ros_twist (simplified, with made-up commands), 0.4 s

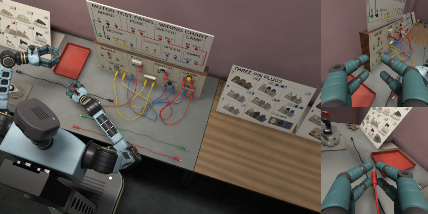R 428 130 113, 47 80 -37, 88 -42 22, 3, tips 18 -10 131, 19 9 131, -19 12 132, -19 -12 132. L 499 207 271, 55 -78 -29, -82 -57 0, 22, tips 19 19 131, 19 -19 131, -19 -19 131, -19 19 131. Base. Camera -169 -526 1682, 38 10 -92, 32 -95 2

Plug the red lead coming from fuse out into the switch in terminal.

right_twist: {linear: {x: 0.037, y: -0.196, z: 0.063}, angular: {x: -0.23, y: -0.45, z: -0.86}}
right_gripper: {position: 0.003}
right_thumb: {thumb_x: 0.000, thumb_y: 0.000, thumb_z: 0.000}
right_index: {index_x: 0.000, index_y: 0.000, index_z: 0.000}
right_middle: {middle_x: 0.000, middle_y: -0.003, middle_z: -0.001}
right_ring: {ring_x: 0.000, ring_y: 0.005, ring_z: -0.003}
left_twist: {linear: {x: 0.000, y: 0.000, z: 0.000}, angular: {x: 0.00, y: 0.00, z: 0.00}}
left_gripper: {position: 0.022}
left_thumb: {thumb_x: 0.000, thumb_y: 0.000, thumb_z: 0.000}
left_index: {index_x: 0.000, index_y: 0.000, index_z: 0.000}
left_middle: {middle_x: 0.000, middle_y: 0.000, middle_z: 0.000}
left_ring: {ring_x: 0.000, ring_y: 0.000, ring_z: 0.000}
cmd_vel: {linear: {x: 0.000, y: 0.000}, angular: {z: 0.000}}
